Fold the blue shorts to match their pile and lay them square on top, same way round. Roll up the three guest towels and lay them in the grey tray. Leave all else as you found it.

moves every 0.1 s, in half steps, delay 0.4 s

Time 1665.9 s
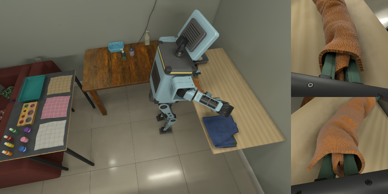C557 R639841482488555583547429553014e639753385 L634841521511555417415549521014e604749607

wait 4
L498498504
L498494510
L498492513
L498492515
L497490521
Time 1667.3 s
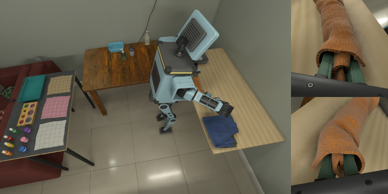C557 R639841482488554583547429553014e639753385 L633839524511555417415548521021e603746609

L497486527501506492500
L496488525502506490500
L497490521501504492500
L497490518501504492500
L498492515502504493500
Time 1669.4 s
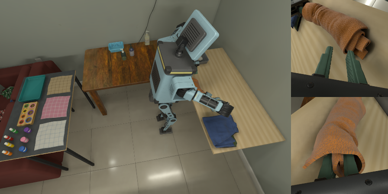C557 R639841482487555583547430554014e639752385 L631826539511560421473578556029e589736619

L500484497519552446500
L500486497520554445505
L501484492520556445500
L501486486522560446505
L503486482523562448500e521476484
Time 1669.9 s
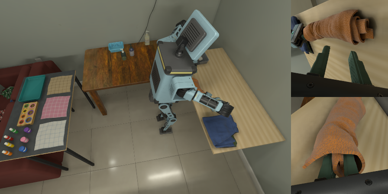C557 R639841482487555583547430554014e639752385 L631820539510567427540565565036e587731620

L503486476524566449505e525476480
L503488473524568449500e527482479
L503488470523570450506e522496483
L500492470526572453500e519520491
L502490469527576455506e517538495
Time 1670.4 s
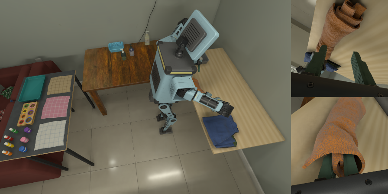C557 R639841482487555583547430554014e639752385 L631816535508577437593517533051e591724617

L505494469525576459500e519550494
L505494469524578460506e528532481
L503498470521580463500e540500467
L502500469521582466506e547484456
L503502470522586467500e547480451
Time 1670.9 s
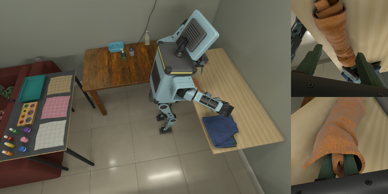C557 R639841482487555583547430554014e639753385 L631813527506587452589474463063e597726614

L503504470522592467508e546478443
L503512470522594473500e548482439
L505512469521594476506e545484436
L502516469518592478500e541490437
L502516469518590481505e535492437
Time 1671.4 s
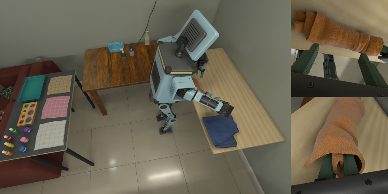C557 R639841482488555583546430554014e639752385 L632813519504594467523467408082e608727604

L500518473516582485500e532496440
L502518475515576490503e528498444
L503522479515566492500e524504449
L503518479510558494500e518504454
L500520484510548496500
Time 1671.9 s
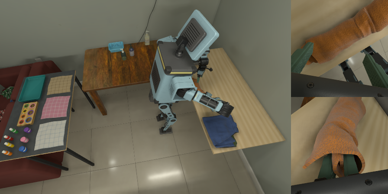C557 R639841482488555583547430554014e639752385 L633817510502598482437487423094e620724587

L499520487509538498500
L501522489507530499500
L501526492506524500500
L500528494504518499500
L499528496503512500500
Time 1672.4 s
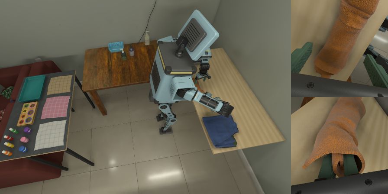C557 R639841482487555583547430554014e639752385 L633823505501600493405499468097e626724573

L500518497503506500500
L500506500500502500500
hold
hold
L499508499
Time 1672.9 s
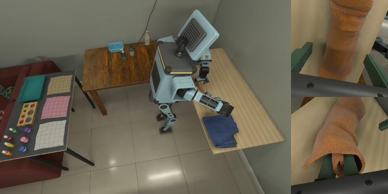C557 R639841482487555583547430554014e639752385 L633830503500600497401499486097e628729567

L497516497
L497524497
L497526497
L497528497
L499530499500500497500
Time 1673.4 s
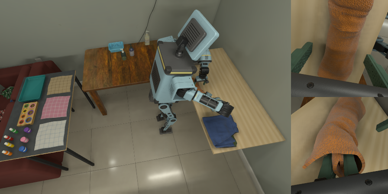C557 R639841482487555583547430554014e639752385 L633832503500600497401499486097e629730566

L499532499e501530499
L499530499e498540507
L499530501
L500528503
L499524501
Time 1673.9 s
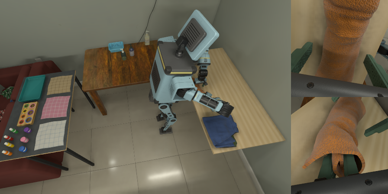C557 R639841482487555583547430554014e639752385 L633839502501600497401500486097e629735564

L499520499
L501510499
L500504500
L500500500
hold
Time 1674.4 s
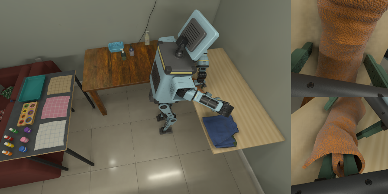C557 R639841482487555583547430554014e639752385 L632847502501600497401501486097e629744565

L500500500500500500490
hold
hold
hold
L500500500500500500488
hold
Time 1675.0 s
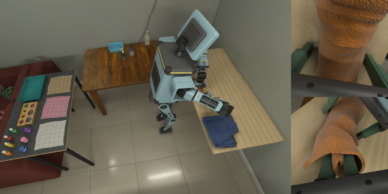C557 R639841482487555583547430554014e639752385 L632848502501600497401501486089e629745564

L500500500500500500489
hold
hold
hold
L500500500500500500490
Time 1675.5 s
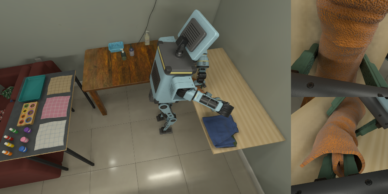C557 R639841482487555583547430554014e639752385 L632848502501600497401501486075e629745564

hold
L500500500500500500497
hold
L500500500500500500490
hold
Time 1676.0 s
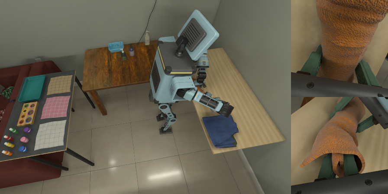C557 R639841482487555583547430554014e639752385 L632848502501600497401501486054e629745564

hold
hold
L500500500500500500490
L500500500500500500490
L500500500500500500497
hold
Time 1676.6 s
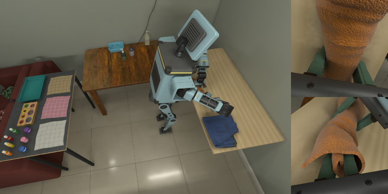C557 R639841482487555583547430554014e639752385 L632848502501600497401501486042e629745564

L500502500500500500490
L499502501500500500490
L499502501500500500493
hold
hold
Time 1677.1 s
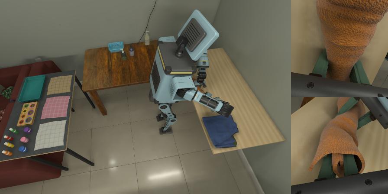C557 R639841482487555583547430554014e639752385 L632847502501600497401501486032e629744564

hold
hold
hold
hold
hold
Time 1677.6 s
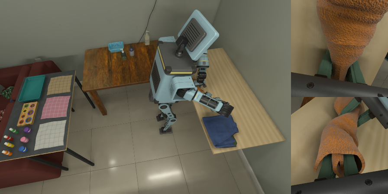C557 R639841482487555583547430554014e639752385 L632847502501600497401501486022e629744564

R500500500500500500510
R500500500500500500507
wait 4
R499498496
R502494490
R502492485
R503490482
